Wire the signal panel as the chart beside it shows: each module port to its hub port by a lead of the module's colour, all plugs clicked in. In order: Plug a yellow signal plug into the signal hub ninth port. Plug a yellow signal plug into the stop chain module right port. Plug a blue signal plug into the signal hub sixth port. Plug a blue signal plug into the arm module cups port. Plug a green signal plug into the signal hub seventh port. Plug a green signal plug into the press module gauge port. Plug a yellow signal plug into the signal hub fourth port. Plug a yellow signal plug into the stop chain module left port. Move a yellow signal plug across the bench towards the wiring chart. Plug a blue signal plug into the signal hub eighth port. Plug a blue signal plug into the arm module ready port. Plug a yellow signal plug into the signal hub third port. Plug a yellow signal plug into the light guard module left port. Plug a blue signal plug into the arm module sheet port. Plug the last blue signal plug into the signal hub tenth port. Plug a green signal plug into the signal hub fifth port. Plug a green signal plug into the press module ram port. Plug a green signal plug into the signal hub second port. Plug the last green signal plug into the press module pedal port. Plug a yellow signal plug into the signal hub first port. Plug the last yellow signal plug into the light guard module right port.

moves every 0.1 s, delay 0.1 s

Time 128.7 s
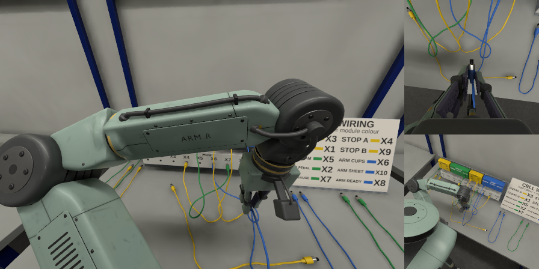C527 R533575305499598518600501502014e446537294

R550491527501505499500e551503539
R546491534502504499500e545502530
R539493541502503499500e538500520
R536493547501502499500e533499514
R530494551501501499500e529500511
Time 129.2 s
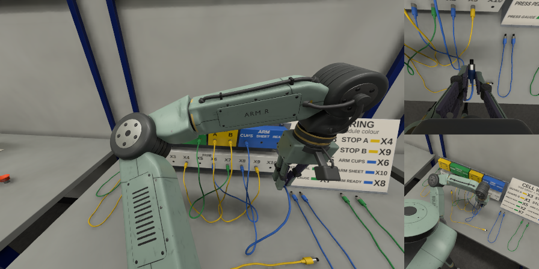C527 R558570319501598519600501493014e471538314

R526495552e527501510
R523496552502500499500e526502509
R520497549
R515497539
R511498527502500500500
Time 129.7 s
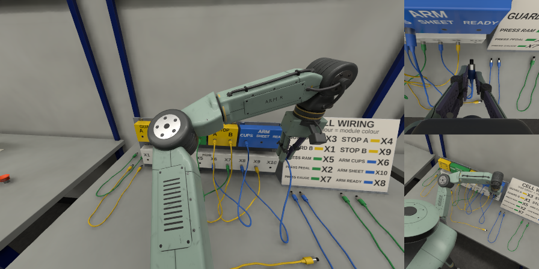C527 R571567345501598519600500492014e486538319

R506499515
hold
hold
hold
hold
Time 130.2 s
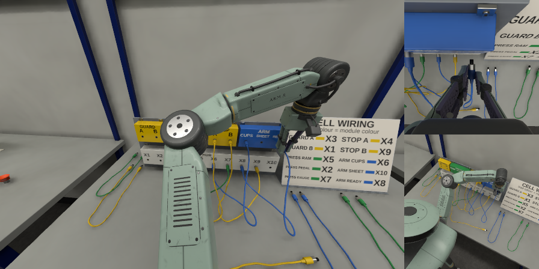C527 R574567352501598520600500492014e491539320

hold
R500500501
R500501503499500499500
R500501505
R500500506
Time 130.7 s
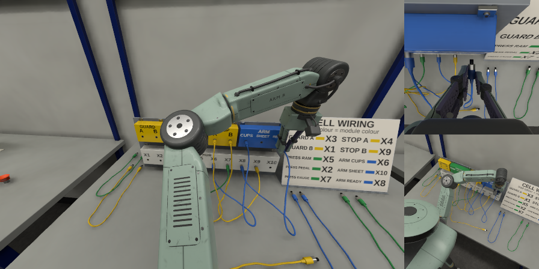C527 R574567353502598520600500492014e491539321

R500500506
R501500506
R501500506
R501500505
R500500506
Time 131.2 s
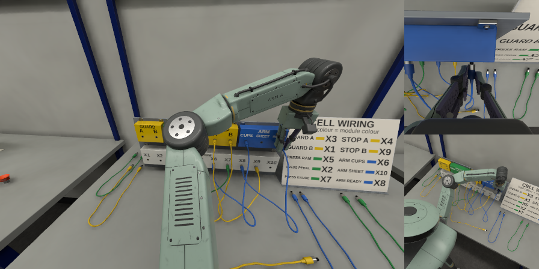C527 R574567356502598519600500492014e492540321

R500500507
R500500509501500500500
R500500510
hold
R500500507
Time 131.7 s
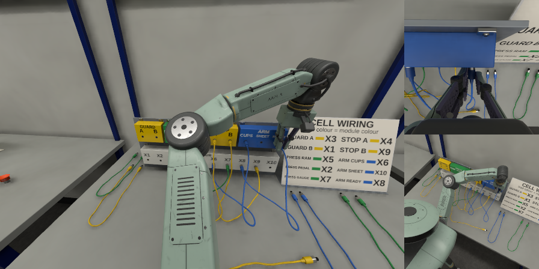C527 R574567358502598519600500491014e493541322

hold
hold
R500500503e498496497
R500500502502500500516
R500500501
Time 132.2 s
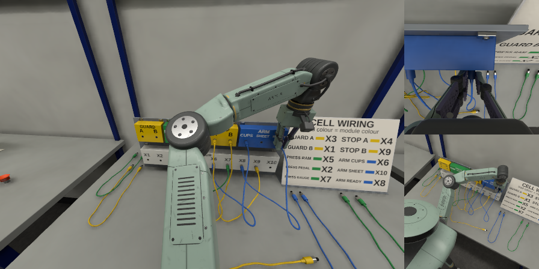C527 R574567358502598518600500491014e493540322

hold
hold
R500500500
hold
R499499500
R497493498502499499500
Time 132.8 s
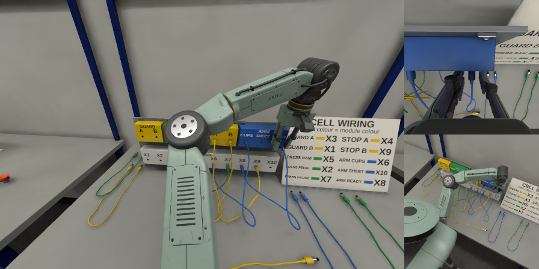C527 R574567358502598520600500491030e493540321

R492487496504499499500
R476485494505497499500
R459488493504496500500e462493487
R447492493502494500500e454496485
R444494494501494500500e453500484
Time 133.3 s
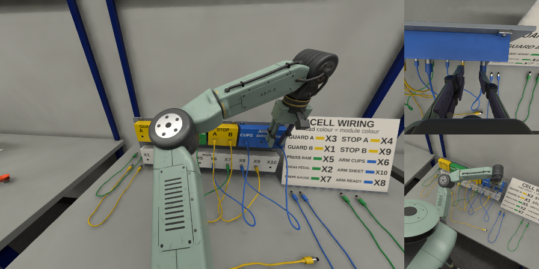C527 R565562356502597526600499495030e483537318

R443497495500494500500e454504483
R443498495499494501500e457506482
R442498494499493501500e458508481
R444498494499493500500e460509479
R444499495499494500500e462510477
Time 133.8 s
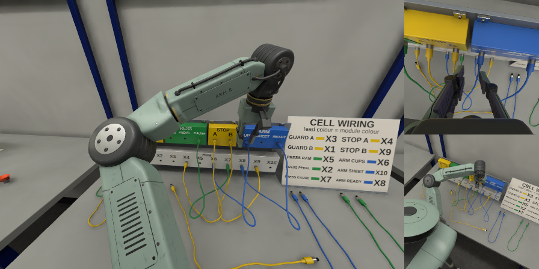C527 R536560353499596527600499506030e459539308

R443499495499494501500e464511476
R443498495499494501500e467511476
R443498495499493501500e468509472
R443499495499493500500e470501462
R442500495499493500500e472501460
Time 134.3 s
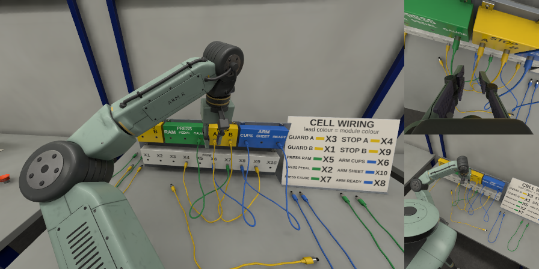C527 R507559350496596527599499517030e441545295

R445505495499493500500e475506465
R447512496499493501500e477505462
R454526496499492501500e479508465
R462537497499491500500e480517472
R476547499498491499500e483524485
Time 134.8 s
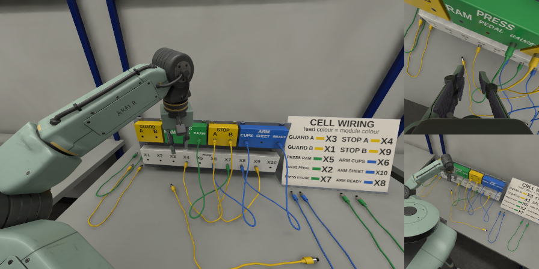C527 R478564347493597525595499530030e427548275

R486552500497492499500e487525492
R494556501497492499500e490524497
R499555501498493499500e492523499
R501552501498494500500e493522501
R501545501499495500500e495520502
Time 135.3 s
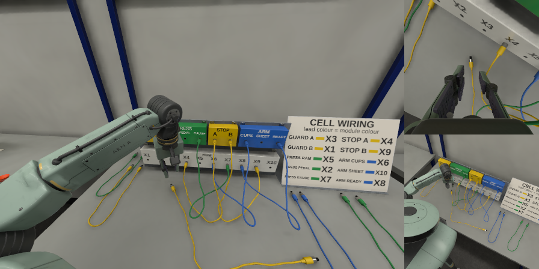C527 R471591347492598519590499544030e420560270

R501535501499496499500e496516501
R500522500499497499500e498509500
R500510500
hold
hold
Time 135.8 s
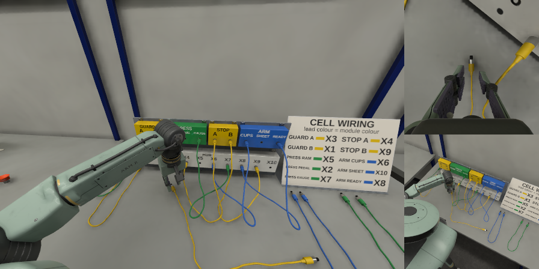C527 R471607348491598517587499549030e419567271

hold
R499507501500499500500
R498514502499498500500
R498520503
R498519504
R498514502
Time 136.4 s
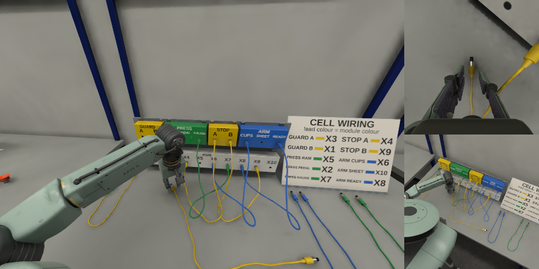C527 R471612348491598516586500551030e419569271

R499508501
hold
R500502500
R500501500500499500470
hold
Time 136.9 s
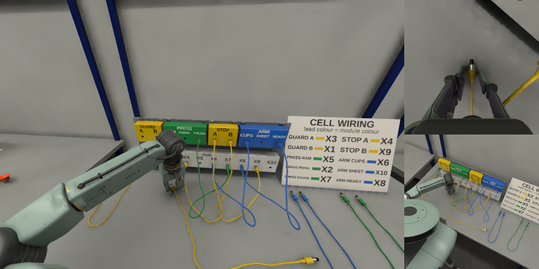C527 R470616349491598516586500551030e418572272

R500501500500500500500
hold
hold
hold
hold
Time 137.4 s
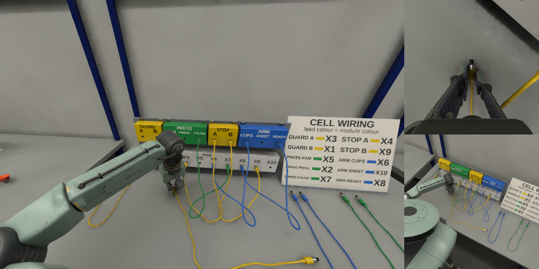C527 R470616349491598516586500551014e418572272

hold
R500494501500501500500
R500487502500502500500e502491501
R499482504500506500500
R498483506501510500500
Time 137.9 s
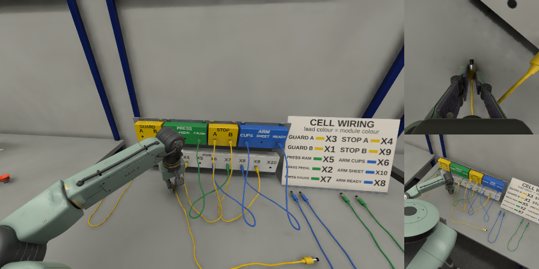C527 R470613350491598516587500549014e418570272

R497485508501512500500
R496487509501513501500
R496487510501515501500
R496488511501516500500
R496488511501516500500
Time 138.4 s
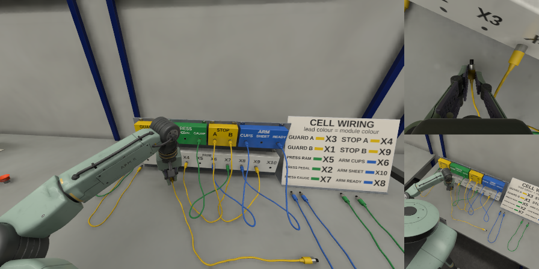C527 R469605354495598519596500527014e419569273

R496489511501515500500e502499504
R496491509501513501500e501498502
R497493508501511501500e501499502
R498494506501509500500
R498494506501508500500
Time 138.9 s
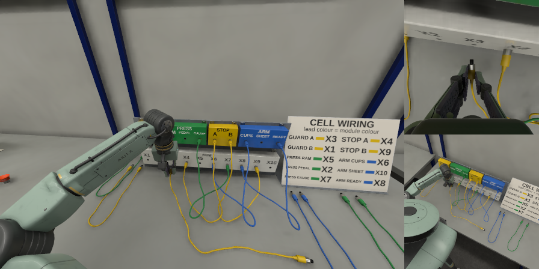C527 R467600359499598521600500504014e419569275

R498495505500507500500
R498496504500506500500
R498497503500505500500
R499498502
R500499501500502500500
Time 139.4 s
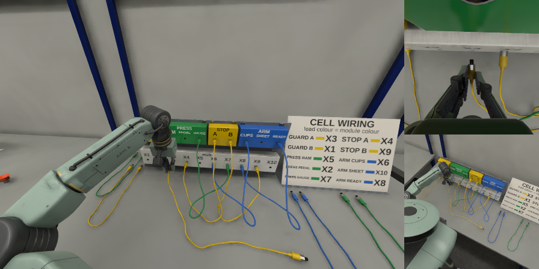C527 R466598361502598521600500492014e420570276

hold
hold
hold
hold
R500500502
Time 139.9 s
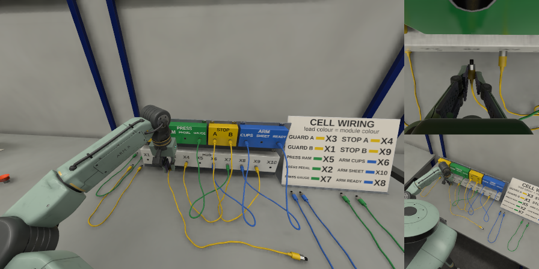C527 R466598361502598521600500491014e420570276

R500501504
R500501505
R500501506
R501500506
R501500506
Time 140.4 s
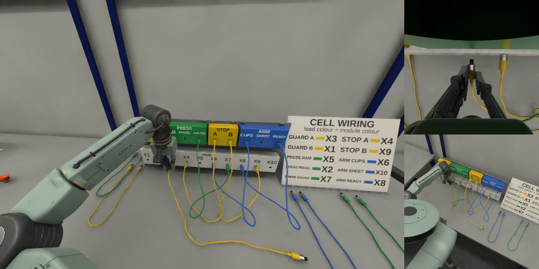C527 R466598363502598521600500491014e421570278

R501500506501499500500
R500500506
R500500506
R500500507
R500500507
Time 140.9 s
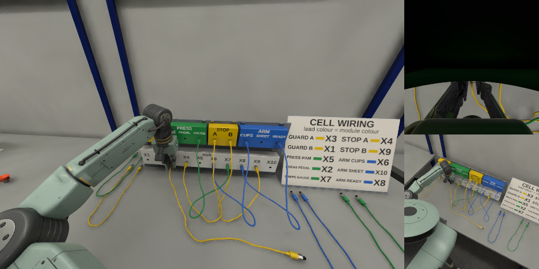C527 R466598366502598522600500492014e421570280

R500500508
R500500509e503496505
R500500509
hold
R500500505502500500500
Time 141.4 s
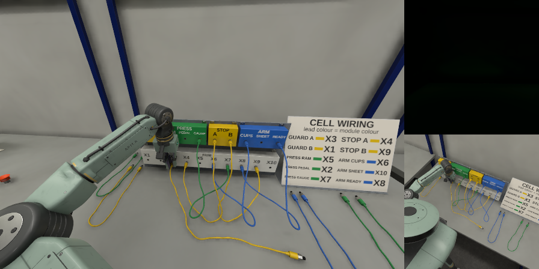C527 R466598368502598520600500492014e423569282

hold
hold
R500500503
R500500501502500500516
hold
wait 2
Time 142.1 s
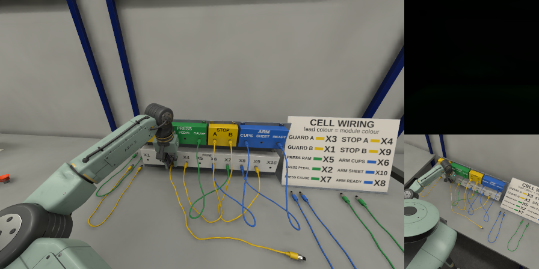C527 R466598368502598521600500491025e422569282

hold
hold
R500499499
R499493496
R500486491500502500500
R501479477499508500500e496489485
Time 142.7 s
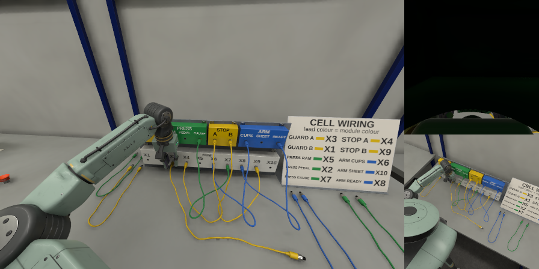C527 R466597367502598522600500491030e422569281

R501476463499513500500e493480470
R501477455499516501500e491484464
R503481452499518501500e492485461
R507486454499519500500e495486463
R511488455498520500500e495493469
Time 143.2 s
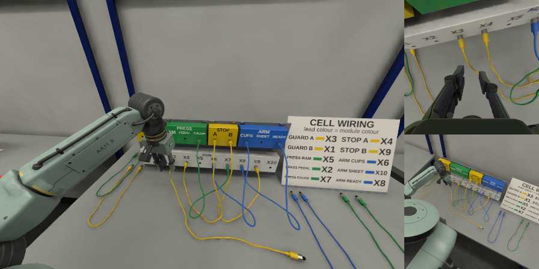C527 R467586347506598520594501467030e419562267

R518491458498519500500e496501481
R524495462498519500500e499496485
R531499466499519500500e502489486
R538502469499519500500e502491495
R545506472499519500500e502497509
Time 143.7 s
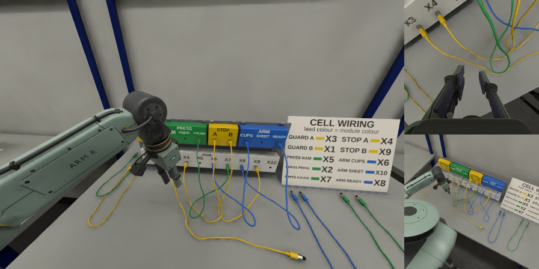C527 R479583327511598517578502437030e418558255

R549508475499519500500e504497519
R552509476499519500500e506496526
R551510477499518500500e508497532
R551511479499518499500e510501540
R552513480499519499500e514499543
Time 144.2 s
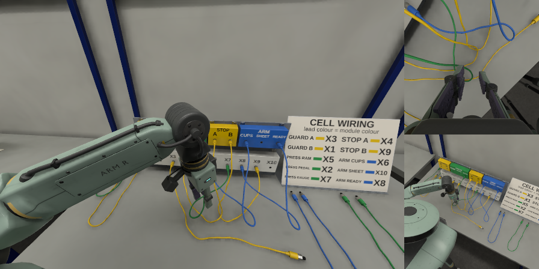C527 R505587314514598512553502415030e420556264

R551513481499519499500e518494542
R550515481500519500500e522491542
R547515484500518500500e524490541
R546516485500519499500e529501549
R544517486500519499500e533509553
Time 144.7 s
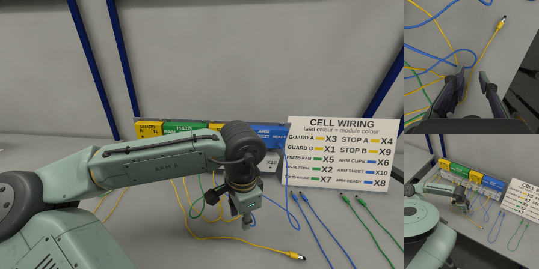C527 R530594305517598506523502403030e431552286

R544518487499519499500
R544518488499518499500
R543518489500518499500
R537516490501517500500
R532514491500515500500e539513532
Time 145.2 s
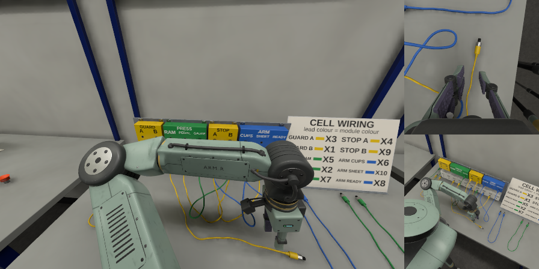C527 R552604299518598499489501401030e450553310

R523509494500510499500e529517524
R516507496500506499500
R508503498
hold
hold
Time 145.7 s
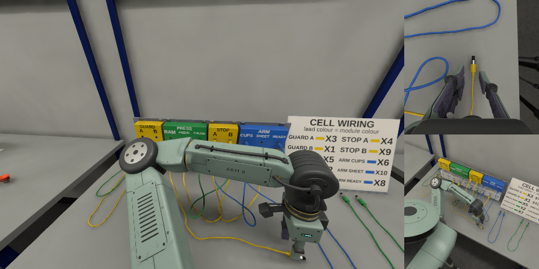C527 R561608296517598497476501403030e464557321

hold
R500507499499501500500
R501514497
R502518497
R503518498500500499500
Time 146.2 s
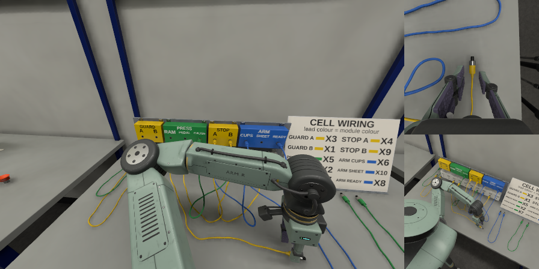C527 R562611296517598496475500403030e464559321

R502514499
R501508499
hold
R500501500
R500501500499500500470
hold
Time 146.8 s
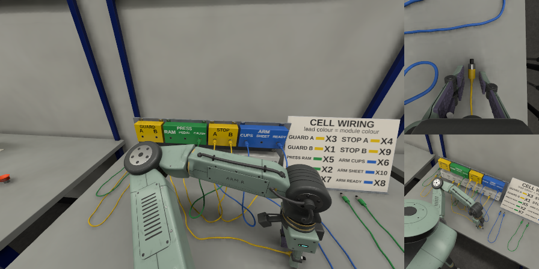C527 R562616295518598496475501403030e464561322

hold
R500501500500500500500
hold
hold
hold
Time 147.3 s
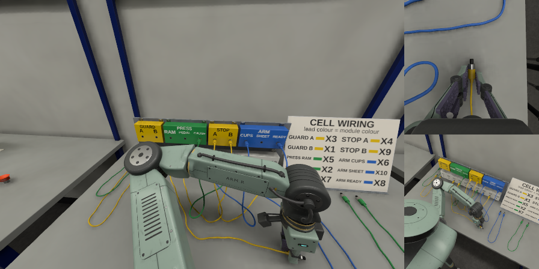C527 R562616295518598496475500403014e464561322

hold
hold
hold
R499493500
R497484500500498500500e497490495
R490474501500492500500e488484488
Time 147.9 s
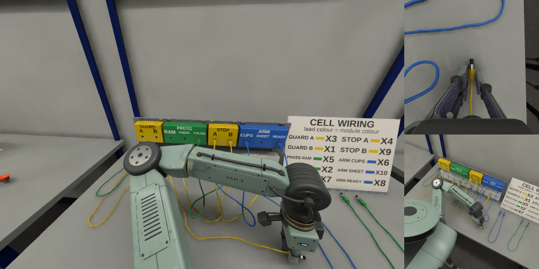C527 R562614295518598495475500403014e464561322

R483469503500486500500
R479470504500483500500
R478472504500481501500
R477475503499481501500
R475475504499481501500
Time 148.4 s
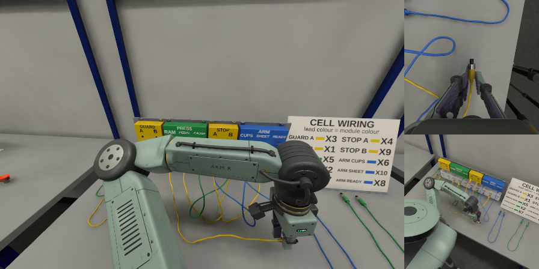C527 R553600297519598501502501400014e455554314

R472478505500482500500e473493473
R469480506500482500500e472495470
R465482507500481501500e470498468
R462482508499481501500e470502467
R458484509499481501500e469507465
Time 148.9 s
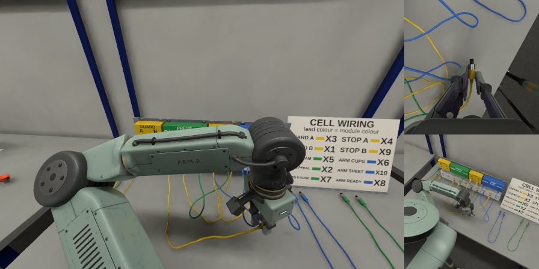C527 R537588300517598507535500406014e440551299

R456486509500482500500e470511463
R451487510500481500500e470514459
R448488511500481501500e472515458
R447490512500482501500e476508449
R446491512500482501500e480502443
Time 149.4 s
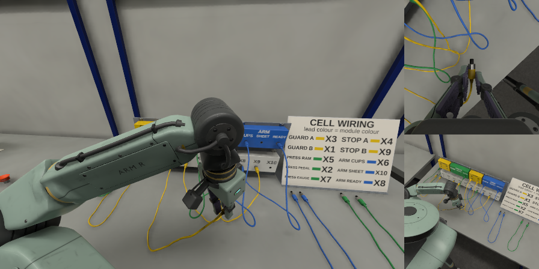C527 R512581304515598512564500423014e425558279

R445490512500481501500e485496439
R445490512500481501500e491495443
R444490513500481501500e497491444
R445490513500482501500e501490451
R447490516500482501500e502492466
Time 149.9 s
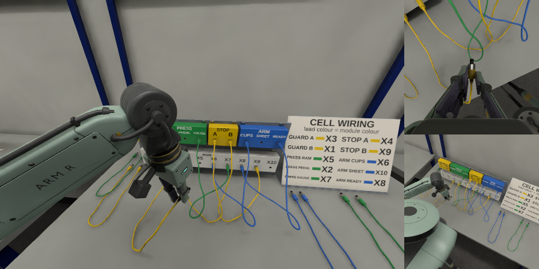C527 R484576311510598515586499448014e418557249

R447491519500482501500e501497481
R450492525501484501500e501498494
R452492530501485501500e502496503
R457492536501487501500e503492512
R461493541501489501500e503491520
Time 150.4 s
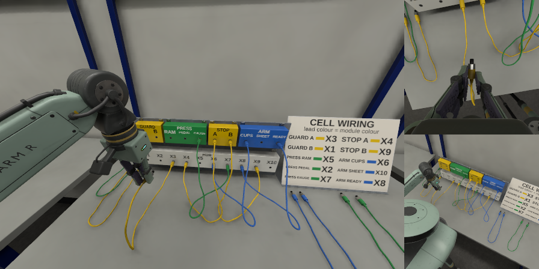C527 R458571322505598517597499475014e419555240

R466494546501492501500e504491528
R470495549501493501500e505492534
R475495552501495501500e507492538
R479496553502496501500e509493540
R481497551502497501500e510494540
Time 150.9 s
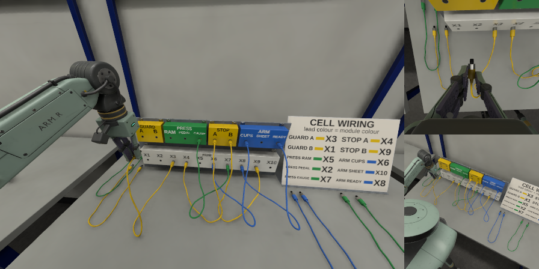C527 R442568346503598518599499488014e421550255

R484497547502498501500e511496537
R489498534
R493499522501499501500
R497499512
hold
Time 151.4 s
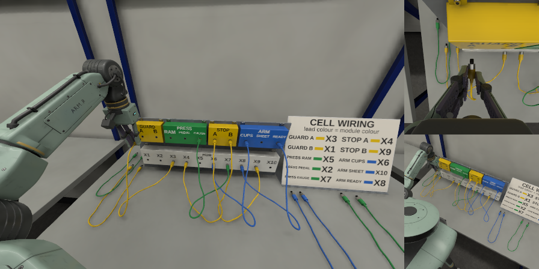C527 R435567363502598519600499491014e425549271

hold
hold
hold
hold
R500500502
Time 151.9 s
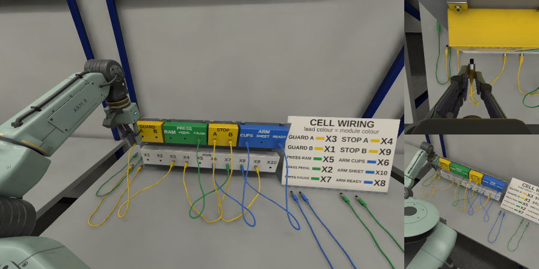C527 R435567364502598520600500491014e426548272

R500500504501500500500
R501501506
R501501506
R501500506
R500500506
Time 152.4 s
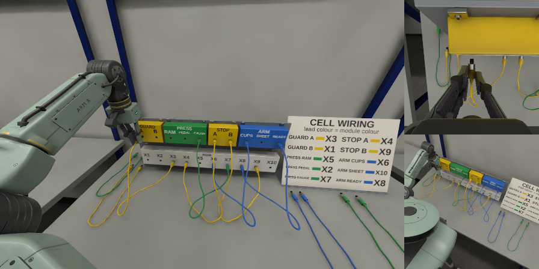C527 R435567366502598520600500491014e426549274

R500500506
R500500506
R501500506
R501500507
R501500508
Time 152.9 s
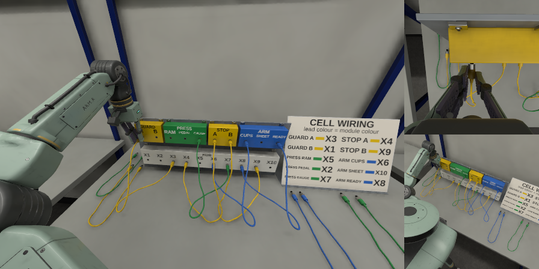C527 R435567369502598520600500491014e427549277

R501500508
R501500510
hold
hold
hold
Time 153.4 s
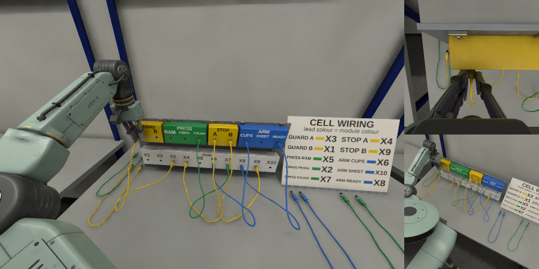C527 R435567371502598519600500491014e429549280

hold
R500501503
R500501501502500500516
hold
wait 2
R500499499
